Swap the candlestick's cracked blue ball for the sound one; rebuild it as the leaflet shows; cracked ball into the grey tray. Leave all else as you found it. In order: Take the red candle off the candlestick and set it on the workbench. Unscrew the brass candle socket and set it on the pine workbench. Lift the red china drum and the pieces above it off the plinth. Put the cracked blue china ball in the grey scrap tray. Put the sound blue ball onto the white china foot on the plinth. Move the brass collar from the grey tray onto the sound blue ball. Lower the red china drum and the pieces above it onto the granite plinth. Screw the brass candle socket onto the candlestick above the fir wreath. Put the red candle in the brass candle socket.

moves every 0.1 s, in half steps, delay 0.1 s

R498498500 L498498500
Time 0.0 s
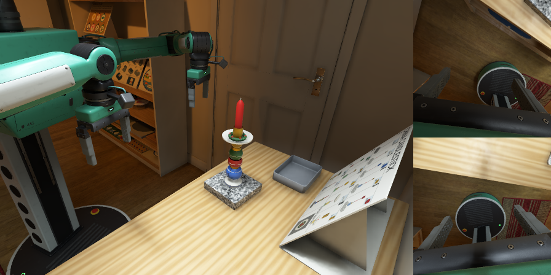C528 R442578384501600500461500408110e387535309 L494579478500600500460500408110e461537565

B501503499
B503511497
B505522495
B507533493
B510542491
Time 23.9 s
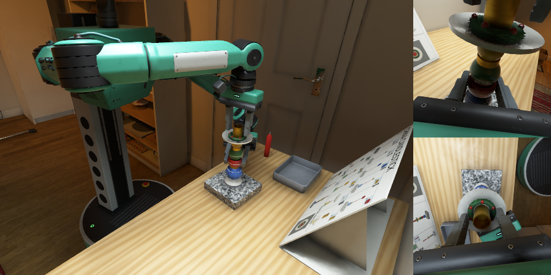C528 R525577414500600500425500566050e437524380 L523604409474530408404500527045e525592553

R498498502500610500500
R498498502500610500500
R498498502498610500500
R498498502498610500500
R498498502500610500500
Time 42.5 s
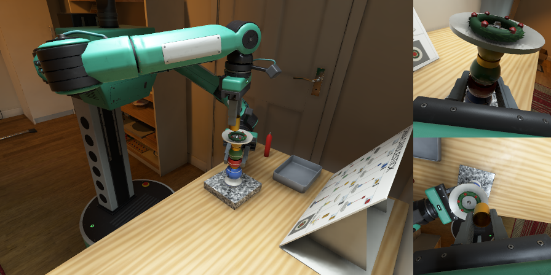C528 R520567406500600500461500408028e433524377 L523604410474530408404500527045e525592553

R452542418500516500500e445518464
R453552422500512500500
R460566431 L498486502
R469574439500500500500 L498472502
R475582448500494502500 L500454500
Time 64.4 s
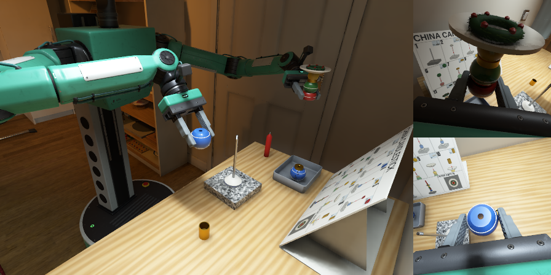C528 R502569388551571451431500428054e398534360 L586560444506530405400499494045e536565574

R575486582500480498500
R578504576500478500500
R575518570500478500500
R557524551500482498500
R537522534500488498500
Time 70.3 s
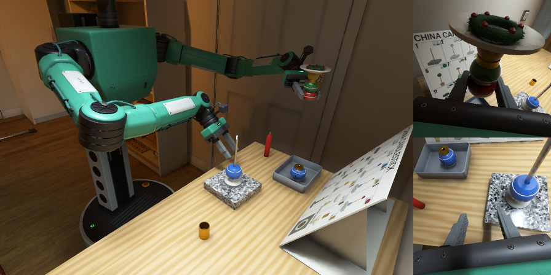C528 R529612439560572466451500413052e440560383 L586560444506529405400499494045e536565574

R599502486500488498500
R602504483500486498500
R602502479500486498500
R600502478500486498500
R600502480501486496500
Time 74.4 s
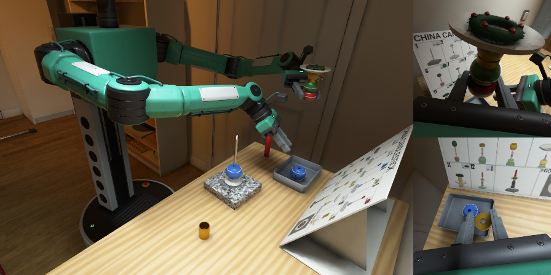C528 R568595424565570472460501408028e451547392 L586560444506529405400499494045e536565574

R412426477500516500500
R410424477500516500500
R410424477500516500500
R414430477500514502500
R420438478500512502500
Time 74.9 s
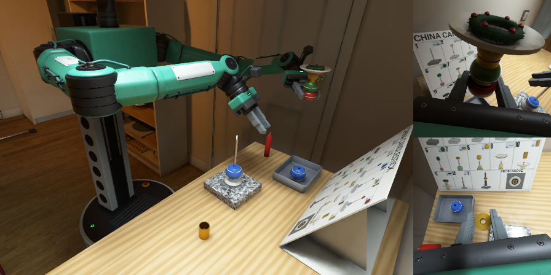C528 R545575418561570463448500415028e439537379 L586560444506529405400499494045e536565574

R432466482500504500500
R444496484502496500500
R460522484502490500500
R473532488500488500500
R486522496500490500500
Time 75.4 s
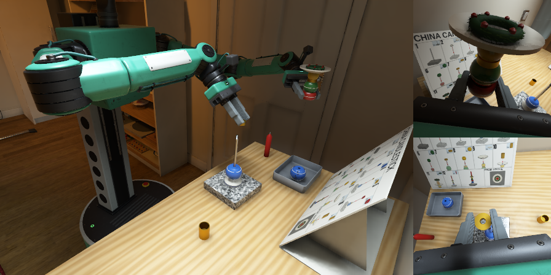C528 R529570413560571463447500415028e426534371 L586560444506529405400500494045e536565574

R494506501
hold
hold
hold
R498498500
R500500500
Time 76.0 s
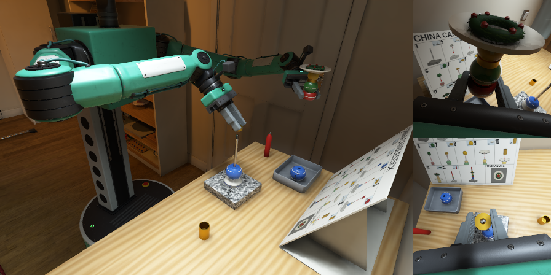C528 R527573412562571465451500413028e424535369 L586560444506529405400500494045e536565574

hold
hold
hold
R496506501
R493514503
R493518503
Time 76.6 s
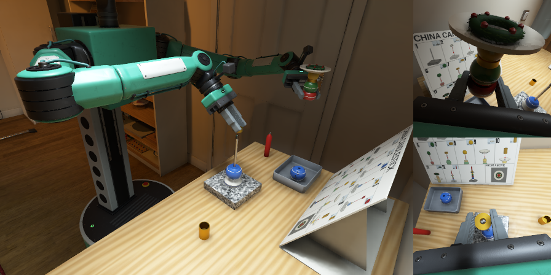C528 R527574413561571465451500413028e424536369 L586560444506529405400500494045e536565574

R496518501
R498518502
R498514502
R496510501
hold
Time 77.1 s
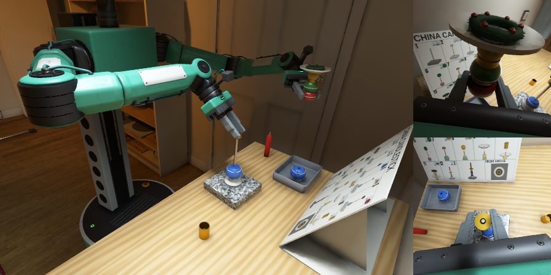C528 R527579413562571465451500413028e424539369 L586560444506530405400500494045e536565574

hold
hold
R496512501
R496530501
R496548501
R496560501
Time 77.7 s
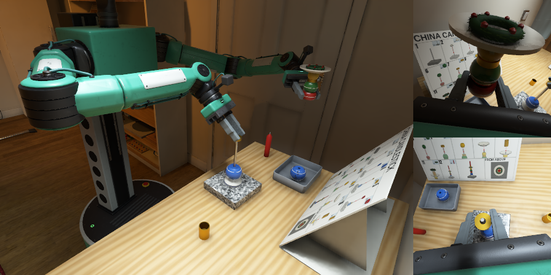C528 R527582413562570465451500413028e424541369 L586560444506529405400500494045e536565574

R496564501
R494566501
R496562501
R496556501
R494542501
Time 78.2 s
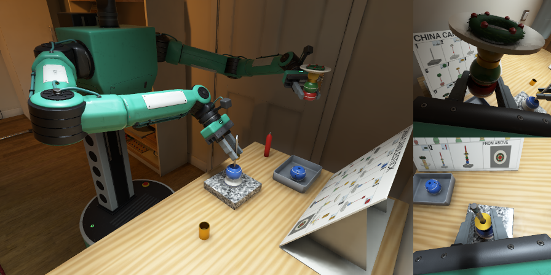C528 R528599413562571465451500413028e424549370 L586560444506530405400499494045e536565574

R494526501
R494512501
hold
hold
R496500501500500502522
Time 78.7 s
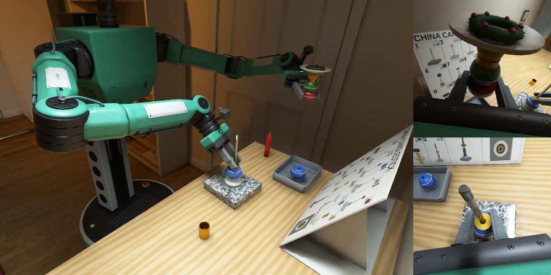C528 R528606413562570465451501413028e424553370 L586560444506529405400500494045e536565574

hold
hold
hold
R489494504 L490496497
R472488514 L477496491500502498500
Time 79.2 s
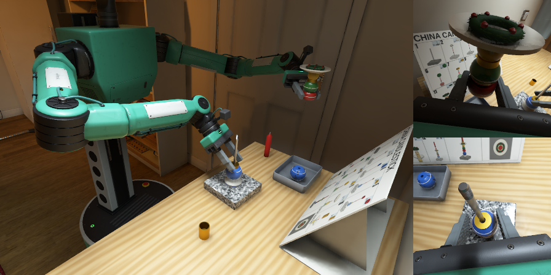C528 R527606413561571465451500413050e424553370 L586560444506529405400500494045e536565574

R450478523 L456496481500506498500
R427472526501500504500 L436496470500510500500
R411472517505498509500 L415496459500512500500
R398476503510496516500 L402496453500514500500
R401482485511496520500 L394498450498514500500
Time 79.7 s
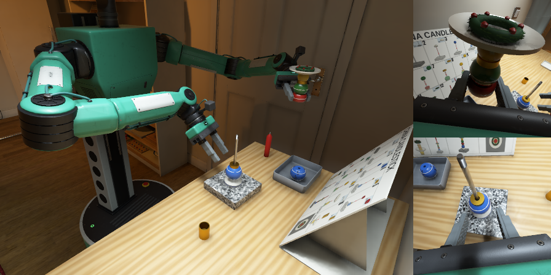C528 R513601418560573467451500413050e418550367 L574560438500530405400500500045e536566573

R416492469513496522500 L393498448498516500500e500504470
R443506451514498526500 L394498448500516500500e501500464
R472516431514500528500 L394498450500516500500e502498458
R494526416516502529500 L398506451500514500500
R508534406518502531500 L402516449500514500500
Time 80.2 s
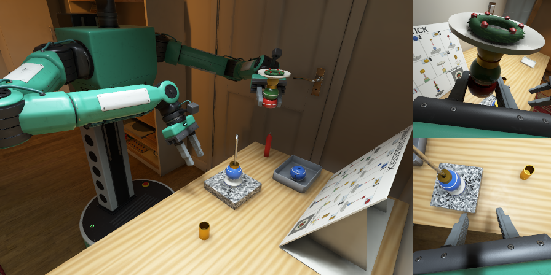C528 R495601407543587477454500411050e400545360 L546560424487530405401500514045e536566565

R515538401518502531500 L412530451500514500500
R517538399516504531500 L428542455498514500500
R519538402516504531500 L448542466498512500500
R518536404516502531500 L467534479500508502500e490520472
R514528417512502526500 L483518491e494510485
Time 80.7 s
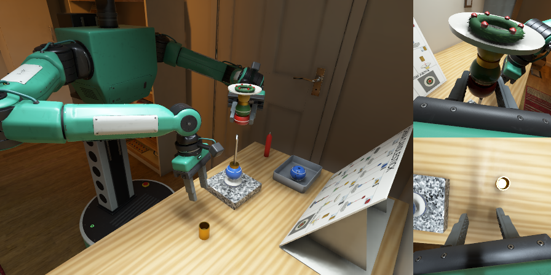C528 R499612380516598492451501413050e400547360 L525569411475529408403500526045e534573553

R509520439509502520500 Le497506491
R505512464504500511500 L495498503
R502502486501500504500
hold
hold
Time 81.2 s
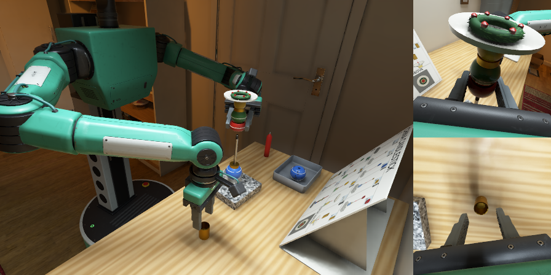C528 R502617366500600501451501413050e408549363 L523572409474530408404499528045e533573552

hold
hold
L499496504
R499498504 L501496506
hold
hold
